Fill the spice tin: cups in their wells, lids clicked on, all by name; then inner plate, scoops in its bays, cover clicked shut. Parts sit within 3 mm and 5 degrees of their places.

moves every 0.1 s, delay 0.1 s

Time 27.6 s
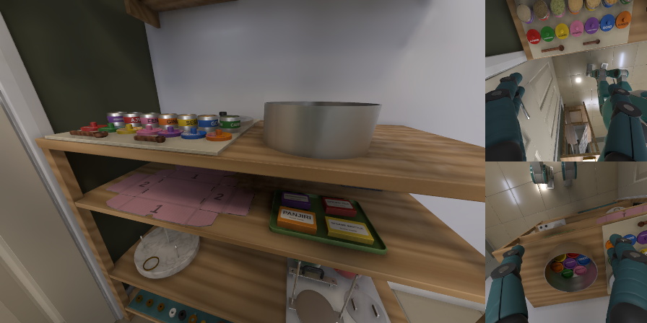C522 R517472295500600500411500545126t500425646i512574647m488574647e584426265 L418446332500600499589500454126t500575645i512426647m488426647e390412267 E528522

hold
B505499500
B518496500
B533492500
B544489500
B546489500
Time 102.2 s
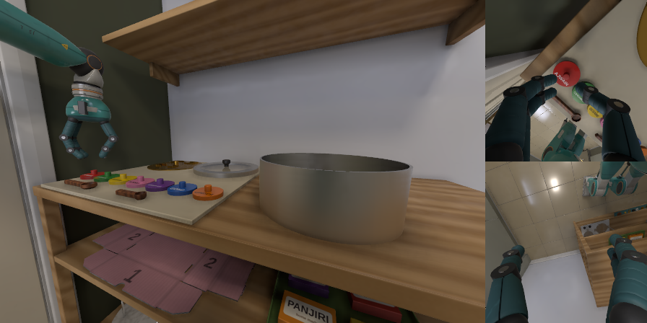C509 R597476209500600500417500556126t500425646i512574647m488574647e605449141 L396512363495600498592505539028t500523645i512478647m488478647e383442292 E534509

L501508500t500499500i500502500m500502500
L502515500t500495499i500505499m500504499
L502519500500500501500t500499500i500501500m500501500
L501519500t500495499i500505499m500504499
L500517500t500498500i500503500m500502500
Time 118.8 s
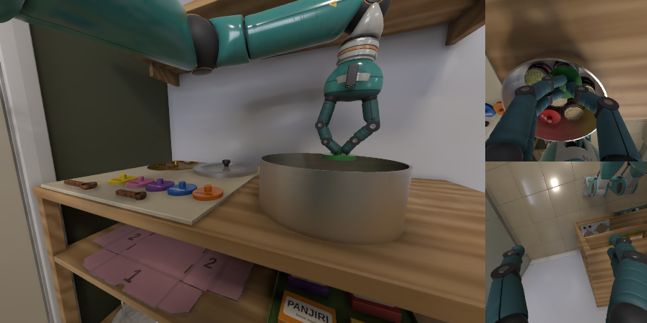C509 R597476209500600500417500556126t500425646i512574647m488574647e605449141 L549506329495600503583506444000t500509644i512493645m488490646e478458336 E534509

L500505500
hold
hold
hold
L498503500
L497507500
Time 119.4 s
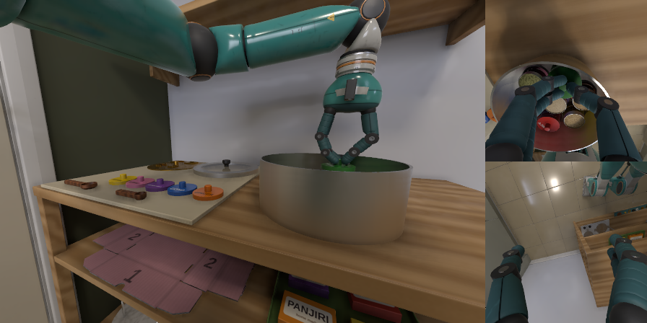C509 R597476209500600500417500556126t500425646i512574647m488574647e605449141 L549510329496600503583505444000t500509644i512493645m488490646e477460337 E534509

L498509500
L500509500
L500509500
L500508500
L500505500
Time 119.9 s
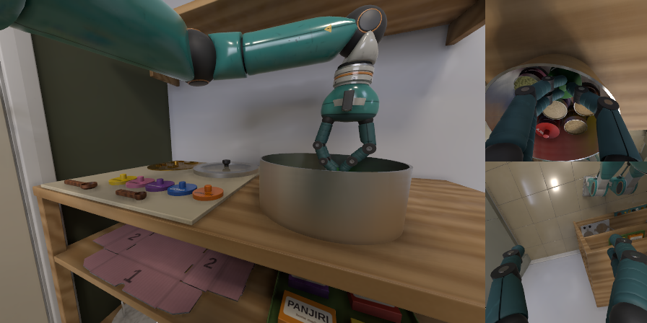C509 R597476209500600500417500556126t500425646i512574647m488574647e605449141 L548515329496600503583505444000t500508644i512493645m488490646e476463337 E534509

hold
hold
L499506500
L499510500
L499512500
L499513501
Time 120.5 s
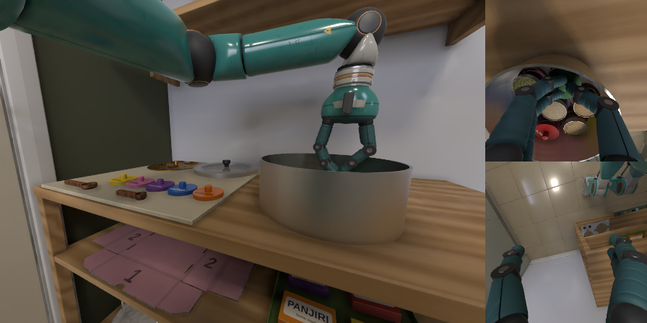C509 R597476209500600500417500556126t500425646i512574647m488574647e605449141 L548515329496600503583505444000t500508644i512493645m488490646e476463338 E534509

L499515501
L499516501
L498517501
L498518501
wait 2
L498510501t500490496i500508497m500510497
L498503501t500499499i500500499m500503499
L499500501t500509502i500491501m500494501
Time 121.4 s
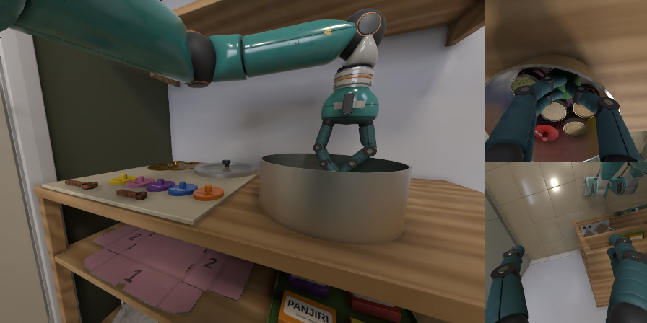C509 R597476209500600500417500556126t500425646i512574647m488574647e605449141 L548515329496600503583505444000t500508643i512493645m488489645e476464338 E534509

L499499500t500512502i500488501m500492501
L499498500t500513502i500487502m500491501
L500496500t500512502i500492501
L500487500t500508501i500498500m500498500
L500477500t500501500
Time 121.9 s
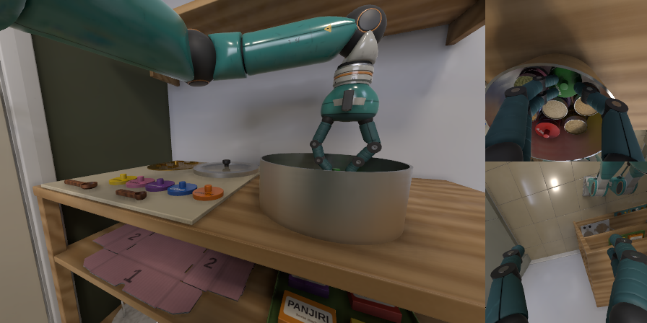C509 R597476209500600500417500556126t500425646i512574647m488574647e605449141 L548514329496600503583505444023t500521645i512481646m488481646e476463337 E534509

L496473501500498500500t500498500i500501500
L491475501500497500500t500497500
L481484503500494500500
L470493506500490501500
L459499508500486501500
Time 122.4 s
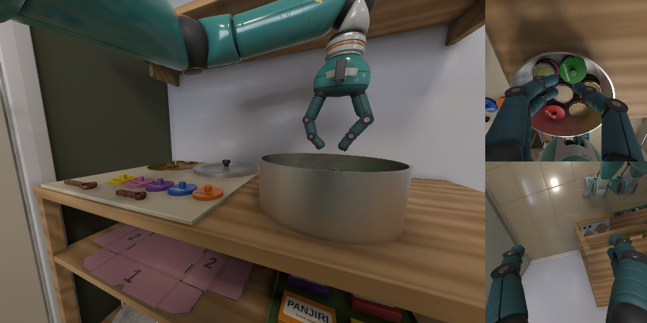C509 R597476209500600500417500556126t500425646i512574647m488574647e605449141 L544502330496600503585505448023t500521646i512481646m488481646e473457338 E534509

L451500509500484500500i500499500
L447500509500483500500e446495503
L446500510499483500500
L446500510499483501500
L447500510500483501500t500501500m500499500
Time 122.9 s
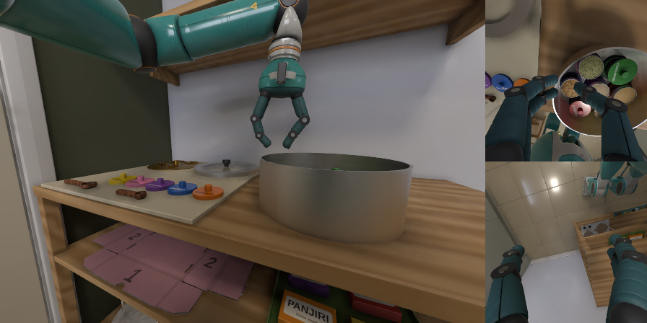C509 R597476209500600500417500556126t500425646i512574647m488574647e605449141 L515502335495600501597505478023t500521646i512480646m488481646e447455340 E534509

L447500510500482500500
L447500510499482500500
L446500510499483501500
L446500510500483501500i500499500m500499500
L447500510500483500500
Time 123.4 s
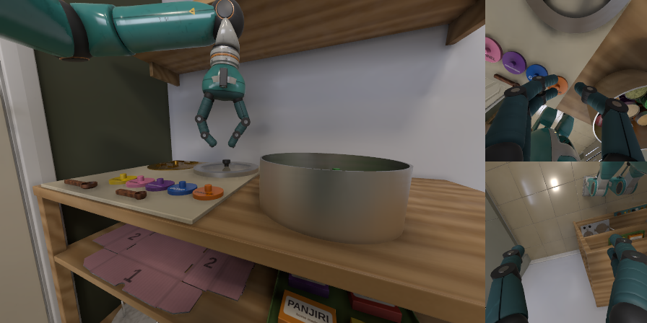C509 R597476209500600500417500556126t500425646i512574647m488574647e605449141 L489502340495600499600505508025t500522646i512480646m488480646e418453332 E534509

L447500510500483500500
L446500510500483501500
L446500510500482501500t500501500
L446500510500482500500
L447499510500483500500i500499500m500499500
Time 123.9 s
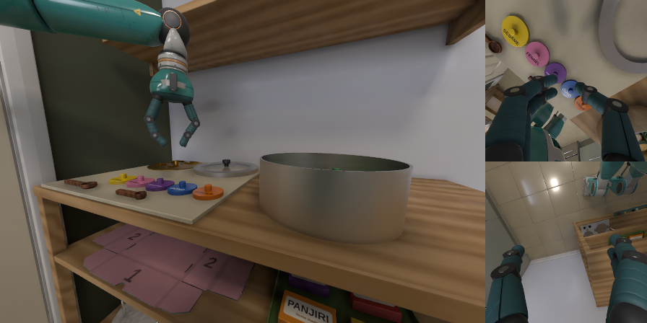C509 R597476209500600500417500556126t500425646i512574647m488574647e605449141 L457502346495600497590505543026t500522646i512479646m488479646e395448314 E534509

L446499510500483501500e478494467
L447502510500483501500
L451509509500484500500
L458517507500487501500
L474522505501492501500
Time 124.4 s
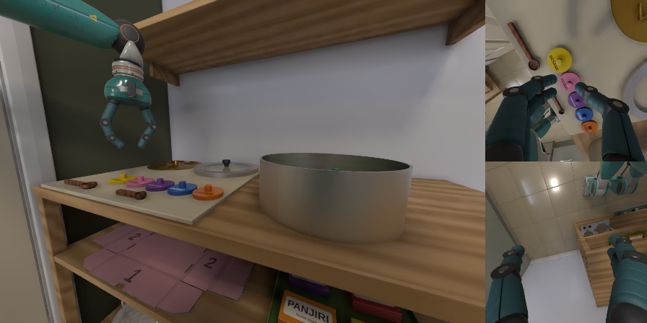C509 R597476209500600500417500556126t500425646i512574647m488574647e605449141 L430504351497600496573506568027t500522646i512478647m488478647e385444296 E534509

L490523502
L498515500500499500500
hold
hold
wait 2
L501508500t500499500i500501500m500502500
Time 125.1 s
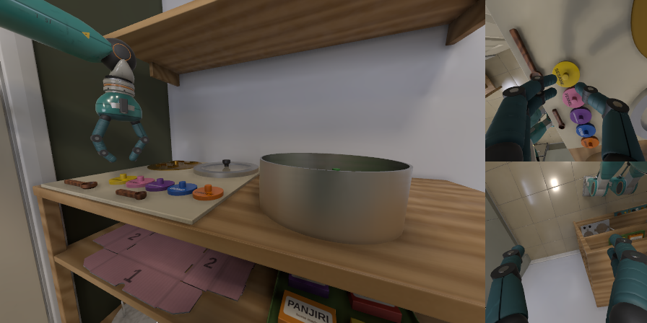C509 R597476209500600500417500556126t500425646i512574647m488574647e605449141 L425512351496600496569506572027t500522646i512478647m488478647e384443294 E534509

L501516500t500497500i500504500m500504500
L500519500501500501500t500495498i500503499m500503499
L500517500t500496500i500503500m500503500
L500516500t500495500i500505500m500505500
L500513500i500504501m500504501e500504503
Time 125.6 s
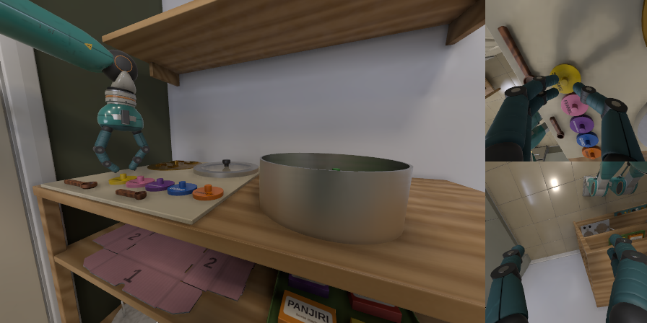C509 R597476209500600500417500556126t500425646i512574647m488574647e605449141 L425519351496600496569506572020t500519645i512481646m488481646e384443295 E534509

L500507500t500496500i500504500m500504500
L500502500t500495500i500505500m500505500
Li500505500m500505500
Lt500496500i500505500m500501500
Lt500495500i500505500
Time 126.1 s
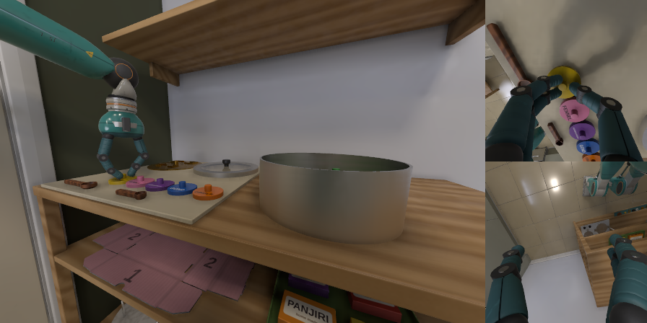C509 R597476209500600500417500556126t500425646i512574647m488574647e605449141 L425522352496600497569505572009t500513645i512487647m488486647e384444296 E534509

Lt500495500i500501499
Lt500495500
Lt500498499i500504499m500504499
Lt500493496i500510497m500509497
Lt500488493i500515494m500514494
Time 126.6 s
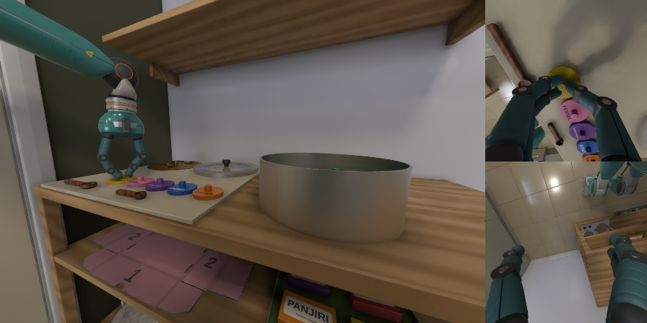C509 R597476209500600500417500556126t500425646i512574647m488574647e605449141 L425522352496600497569505572004t500508645i512489647m488486647e384444296 E534509

L500499500t500486492m500514494
L501489500t500486493i500510496
L503479499500501500500t500489495m500511496
L514475494500502500500t500491496i500504499m500509497
L528476488500504500500
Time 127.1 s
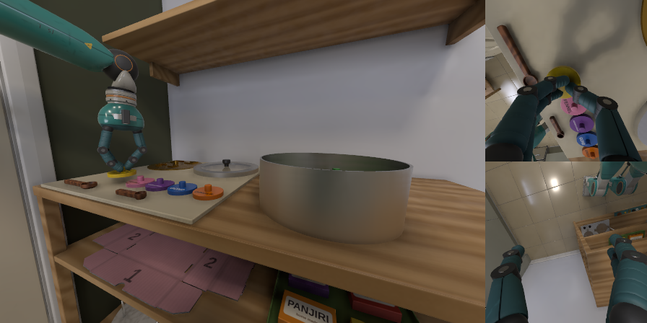C509 R597476209500600500417500556126t500425646i512574647m488574647e605449141 L426517351496600497570505571000t500507644i512497645m488488646e384443295 E534509

L540481484500505500500
L546487481499506499500
L548490480499506499500
L548490480499506500500
L548490479500506500500
